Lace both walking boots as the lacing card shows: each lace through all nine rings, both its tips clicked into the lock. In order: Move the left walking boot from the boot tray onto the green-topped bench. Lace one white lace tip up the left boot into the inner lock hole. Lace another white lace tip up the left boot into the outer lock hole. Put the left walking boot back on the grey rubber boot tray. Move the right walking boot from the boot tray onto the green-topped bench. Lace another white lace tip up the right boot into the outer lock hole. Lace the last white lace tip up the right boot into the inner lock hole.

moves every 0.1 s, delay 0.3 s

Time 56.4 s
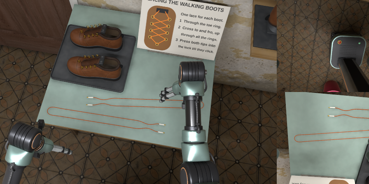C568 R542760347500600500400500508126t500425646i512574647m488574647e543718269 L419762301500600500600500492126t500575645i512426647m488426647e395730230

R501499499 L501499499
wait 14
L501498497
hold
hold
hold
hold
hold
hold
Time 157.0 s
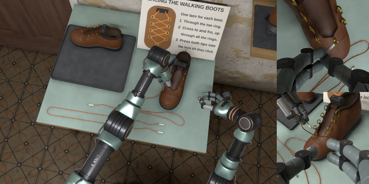C568 R574798360442552563581530550017t500482647i512517648m488516648e585820269 L534810384519598491551482416000t500505646i512496647m488495647e482774324

Rt500487496i500519495m500520495
Rt500492497i500513496m500513496
Rt500494498
R501497497t500506499i500495499m500495499 L499500498502501499500
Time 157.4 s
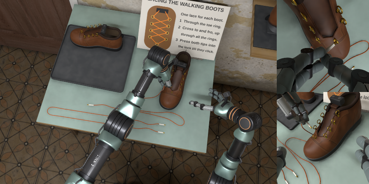C568 R574798360442552563581530550116t500430648i512563650m488563650e585820269 L534810384519598491551482416000t500505646i512496647m488495647e482774324

R505495494t500512499i500489499m500489499 L500500499505503497500
R508495494497504501500t500511499i500489499m500490499 L502500500510506494500
R509498497492509502500t500510499i500490499m500491499 L503499501515509492500
R506504503487515504500t500507500i500488500m500489500 L504499502518512490500
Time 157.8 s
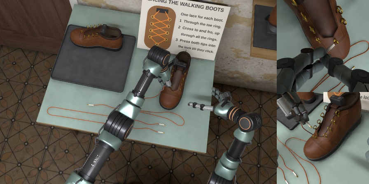C568 R574797360442552563581530550126t500426646i512571647m488571647e585820269 L535810384520598492551482416000t500505646i512496647m488495647e482775324

R500512512482523506500t500507500i500488500m500488500 L504499504521513489500
R494519518478530508500t500506500i500488500m500488500 L504499505521513488500
R490521519476534509500t500507500i500488494m500489497 L504500504519512489500
R489520516477537509500t500507500i500488490m500488492 L503500503515509492500
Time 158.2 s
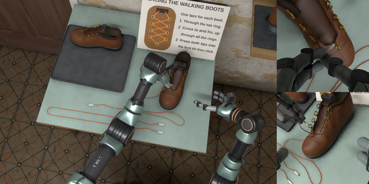C568 R578798360450558564586540531096t500442646i512554647m488555647e584820271 L537810386533594509536496407000t500505646i512496647m488495647e482798320

R489516512479539508500t500508500i500487485m500487486 L502499501509505495500
R490513509481540508500t500509497i500489489m500488487 L501498500
R489510505484539507500t500509493i500489494m500490492 L499499500501501499500
R490508502487535506500t500509490i500490499m500490497
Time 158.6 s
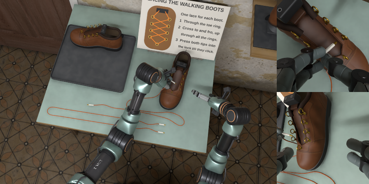C568 R575807368472573562580554474071t500450646i512537639m488539642e569819278 L539810388549584525523515404000t500505646i512496647m488495647e480809316

R492504500491527504500t500512487i500488500m500490499
R495501500495518502500t500511490i500488499m500487499
R498500499t500509494i500494499m500488499
Rt500506498i500495500m500495500
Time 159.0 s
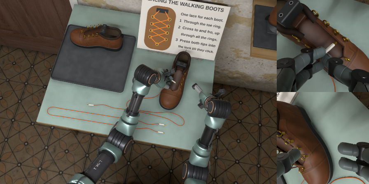C568 R572812370494584554547551428046t500462637i512524631m488526631e556816282 L539810388551582526522516404000t500505646i512496647m488495647e480809316

R500499499500500500500t500505500i500496500m500496500
Rt500509500i500497500
Rt500505500i500499500m500499500
Rt500504499i500498499m500498499
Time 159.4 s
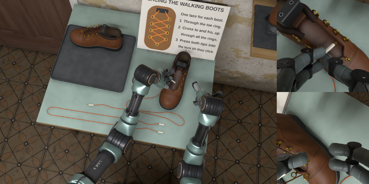C568 R571812370499585552538549422025t500473629i512516630m488515630e554816283 L539810388551582526522516404000t500505646i512496647m488495647e480809316

Rt500505500i500499500m500499500
Rt500506500 L501498499
Rt500506500 L501498500
Rt500501500i500499500m500499500
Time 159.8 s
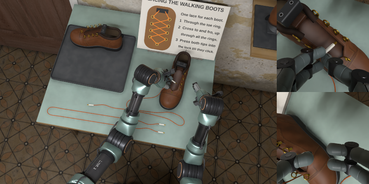C568 R571812370499585552538549422016t500480629i512512630m488513630e554815283 L539810388551582526522516404000t500505646i512496647m488495647e480809316

Rt500501500i500501500m500500501
Rt500501500i500501500m500501500
Rm500501500
B495504500
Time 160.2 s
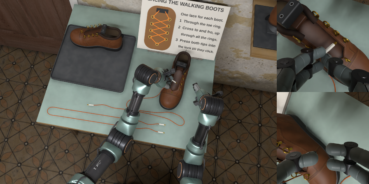C568 R571812370498585552538549422010t500485629i512512630m488512630e554815283 L539810388551582525522516404000t500505646i512496647m488495647e480809317

B486514500
L498498498501500500500 B477523500
R495496497500500499500 B473526500
L496498498 B479520501
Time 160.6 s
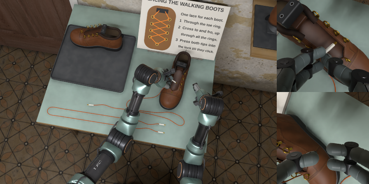C568 R571813370498585552538549422010t500486629i512513630m488513631e554815283 L539810388551582525522516404000t500505646i512496647m488495647e480809316

hold
hold
hold
hold
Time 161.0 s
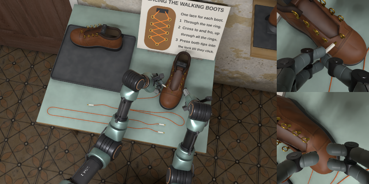C568 R557811364499585552539548422010t500486629i512513631m488513631e541815277 L525809382551582526522517404000t500505646i512496647m488495647e468809311

hold
hold
hold
hold
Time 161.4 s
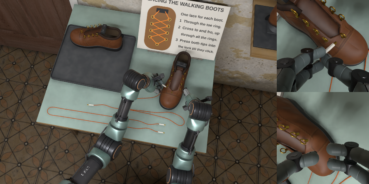C568 R559813365499585552538548421010t500486629i512513631m488513631e542815277 L527810383550582526522517404000t500505646i512496647m488495647e468809311

hold
hold
hold
R498502502499498506500 L503502499500501498500
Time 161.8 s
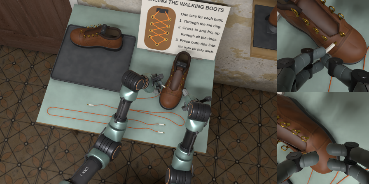C568 R558813364499585552538548421010t500486629i512513631m488513631e541815277 L527810383551582526522517404000t500505646i512496647m488495647e468809311

R496505505499496513500 L507507499501501496500
R496507508498494522500 L510513499501501496500
R496507507497493528500 L512516499501501496500
R499503504497494527500 L510516498501501497500
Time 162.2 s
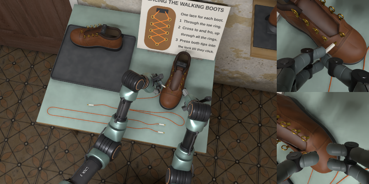C568 R558813365493586551537550422010t500486629i512513631m488513631e545815277 L527810383552581526522517404000t500505646i512496647m488495647e467810310

R500499501498496520500 L506513498
R499497500499498511500 L502507498
L501503498
hold
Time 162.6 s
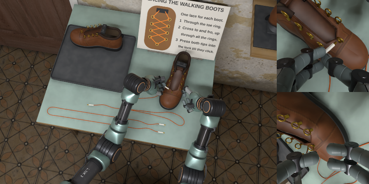C568 R556816368463580548526558423010t500486629i512513631m488513631e556812277 L531816383556579526521517404000t500505646i512496647m488495647e468813308

R500499499
hold
hold
L499499499499500499500
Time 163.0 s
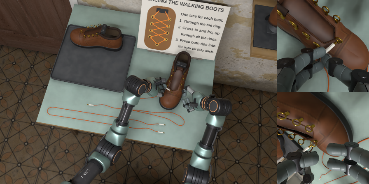C568 R556815368455576547522560423010t500486629i512513631m488513631e559811276 L532819382556578526521517404000t500505646i512496647m488495647e468814307

hold
L499500499499499498500
L501501499498499497500
L503502498
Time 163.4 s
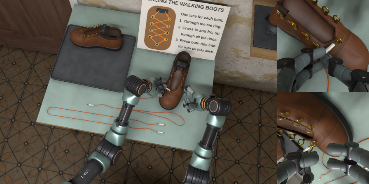C568 R556815368455576547522560423010t500486629i512513631m488513631e559811276 L532819382557578526521516404000t500505646i512496647m488495647e468814307

L505502497
L508503495
L509503495
L509503495
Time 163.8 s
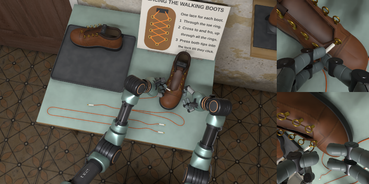C568 R556815368455576547522560423010t500486629i512513631m488513631e559811276 L533820382559577524523513403000t500505646i512496647m488495647e468815307

L507503495
L506502496
L504501497
hold
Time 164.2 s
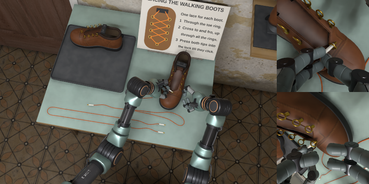C568 R556815368455576547522560423010t500486629i512513631m488513631e559811276 L537821380559577524523513403000t500505646i512496647m488495647e470815305

hold
hold
hold
Lt500493497i500504498m500505498
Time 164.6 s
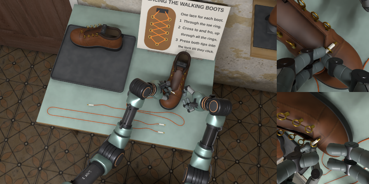C568 R556815368455576547522560423010t500486629i512513631m488513631e559811276 L538822379559577524523513403000t500505646i512496647m488495647e470815304

Lt500499498i500499499m500500499
Lt500506499i500494499m500495499
Lt500508500i500492500m500493500
L500499499t500508500i500493500m500492500
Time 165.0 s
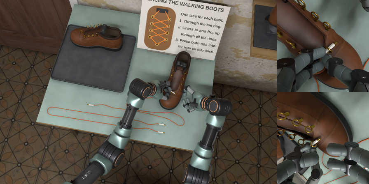C568 R556815368455576547522560423010t500486629i512513631m488513631e559811276 L538822379559577524522513403000t500505646i512496647m488495647e470816304

Lm500495500
Lt500501500i500499500m500499500
hold
L498498499
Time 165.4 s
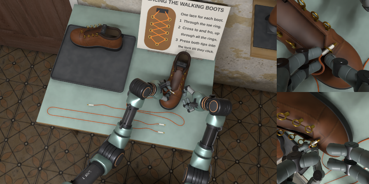C568 R556815368455576547522560423010t500486629i512513631m488513631e559811276 L538822379559577524523513403006t500512646i512489646m488489647e470816304

L497496498
L494493498
L492490498499500499500
R498500500499500498500 L489487500495502498500t500508500i500492500m500492500
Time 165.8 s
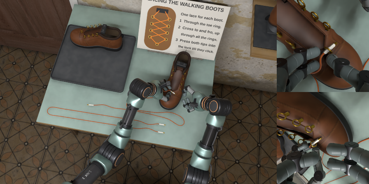C568 R556815368455576547522560423010t500486629i512513631m488513631e559811276 L538822379559577524522513403009t500513646i512488646m488488647e470815304

R496502503498501495500 L488485503490504497500t500514500i500486500m500486500
R492504508496501490500 L486484508485506495500
R488507511494501485500 L486485510482508494500
R486508513493501482500 L487485511481508493500
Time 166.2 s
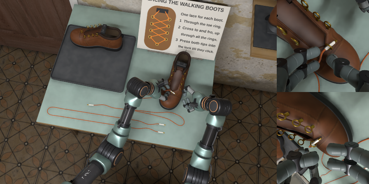C568 R556816368456577546523559423010t500486629i512513631m488513631e557810277 L535818379560577520521508403016t500517646i512485646m488485647e467813309

R486509514492501480500 L489486509483507494500
R487509514492501480500 L492488507486506495500
R490507509494501484500 L495493502492504497500
R494504504497500490500
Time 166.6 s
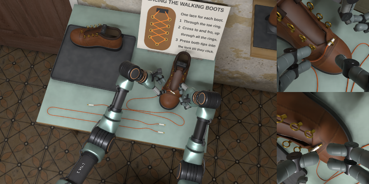C568 R552819373474589538532545417010t500486629i512513631m488513631e548802283 L530812383566575493510482402036t500527646i512474646m488474647e459795321

R498501501499500496500 L500500498
hold
hold
R499499498
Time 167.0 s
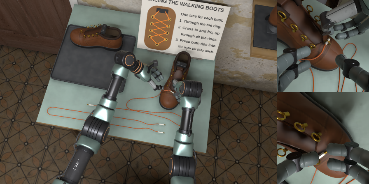C568 R549823377492595530539531413010t500486629i512513631m488513631e543795286 L529810385568571483505472404036t500527646i512474646m488474647e458787324

hold
hold
hold
hold
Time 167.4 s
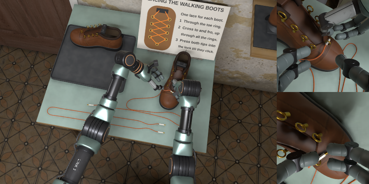C568 R549822378492595530539531413010t500486629i512513631m488513631e543795286 L529810385568571483505472404036t500527646i512474646m488474647e458787324

L499499497
hold
L500499497
hold
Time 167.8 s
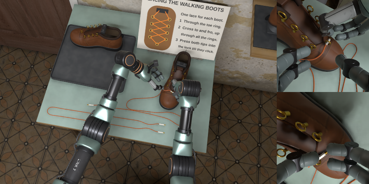C568 R549823377492595530539531413010t500486629i512513631m488513631e542795286 L529810385568571483505472404036t500527646i512474646m488474647e458787324

hold
hold
R500499499499503501500
R500500499498507502500
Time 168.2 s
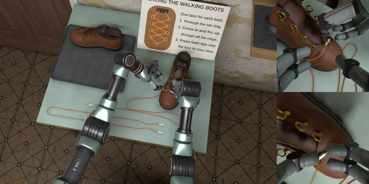C568 R549823377492595530539531413010t500486629i512513631m488513631e542795286 L529810385568571483505472404036t500527646i512474646m488474647e458787323

R500501498496511503500
R500502497495513504500
R500502498495514504500
R500503498496514504500
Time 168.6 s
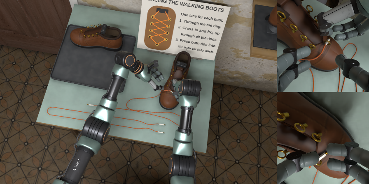C568 R549823378492595529535530411010t500486629i512513631m488513631e543794286 L529810385568571483505472404036t500527646i512474646m488474647e458787323

R499504498497511503500
R499506499498507502500
R499506499
R500505499
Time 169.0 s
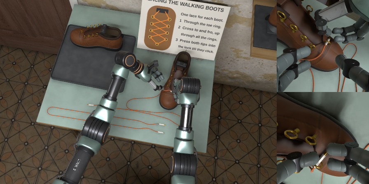C568 R549824377491597524513525404010t500486629i512513631m488513631e544789287 L529810385568571483505472404036t500527646i512474646m488474647e458787323

R500502499500500500500
hold
hold
Rt500504500i500496500m500496500
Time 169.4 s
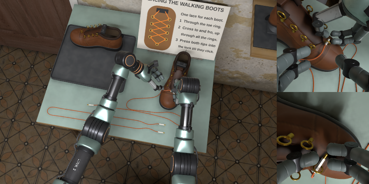C568 R548827378491597523508524403009t500486629i512513631m488513631e544788287 L529810385568571483505472404036t500527646i512474646m488474647e458787323

Ri500495500m500495500
Rt500504500i500495500m500495500
Rt500504500i500495500m500495500
Ri500495500m500495500
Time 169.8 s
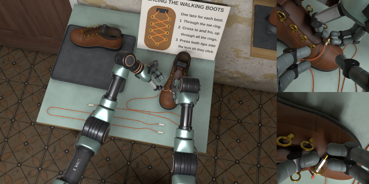C568 R548827378491597523508524403006t500488629i512511631m488511631e544788287 L529810385568571483505472404036t500527646i512474646m488474647e458787323

Rt500503500
Rt500500499i500500499m500499499
Rt500502498i500500499m500498498
Ri500500499
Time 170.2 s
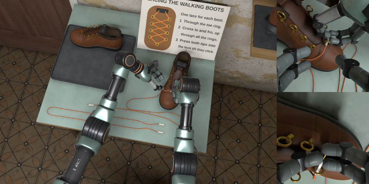C568 R548827378491597523508524403000t500492630i512505631m488506631e544788287 L529810385568571483505472404036t500527646i512474646m488474647e458787323

Ri500499500
hold
R500499497
R500499496
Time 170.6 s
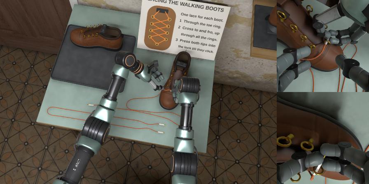C568 R548827378491597523508524403000t500492629i512505630m488506630e544788287 L529810385568571483505472404036t500527646i512474646m488474647e458787323

hold
hold
hold
R500499498500500497500
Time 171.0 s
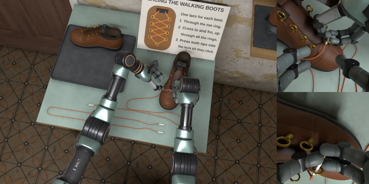C568 R548827378491597523508524403000t500492629i512504630m488506630e544789287 L529810385568571483505472404036t500527646i512474646m488474647e458787323

R501498497499501493500
R501497496499501488500
R501496496499501486500
R501497496500501488500
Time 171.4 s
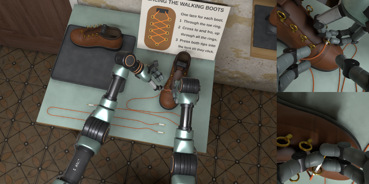C568 R549827377494597523509523403000t500492629i512504630m488506630e542789287 L529810385568572483505472404036t500527646i512474646m488474647e458787323

R501498497500501492500m500498500
hold
hold
hold
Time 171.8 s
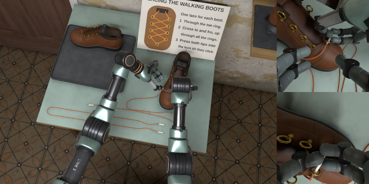C568 R549826377509597521511520403000t500492629i512504630m488506630e538789287 L529810385568571483505472404036t500527646i512474646m488474647e458787323

hold
R502499497 B500501500
R504499497 B500503500
R506499497 B500506500
